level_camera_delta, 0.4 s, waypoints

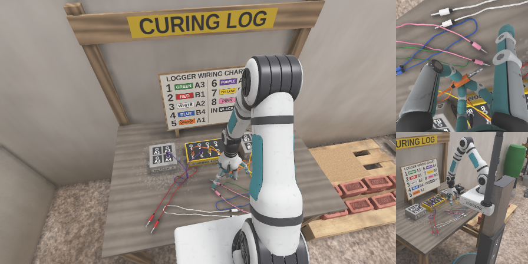R 155 850 444, 6 98 -17, -38 18 91, 11, tips 0 -14 132, 99 -32 141, 7 11 132, -8 11 132, -89 -29 145. Base. Camera 976, 0 76 64, 100 0 0

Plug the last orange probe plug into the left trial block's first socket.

R389499481491564482489t500505496i501500500m498496497r502495497l500500500 B500500500
